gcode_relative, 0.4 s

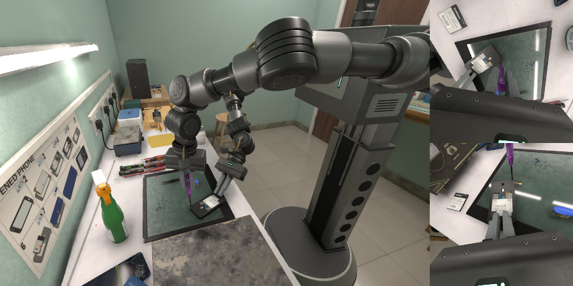R 536 125 30, 57 54 -62, 69 -73 0, 8. L 643 171 117, 0 0 -100, 96 -27 0, 15. Camera 636 651 521, -14 -87 -48, -99 16 0

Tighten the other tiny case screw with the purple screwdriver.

T1 G91 G1 X0.0 Y0.0 Z0.0 A0.0 B0.0 C0.0 S9.0
T2 G91 G1 X3.2 Y-2.7 Z0.0 A-0.1 B0.0 C-51.2 S0.3
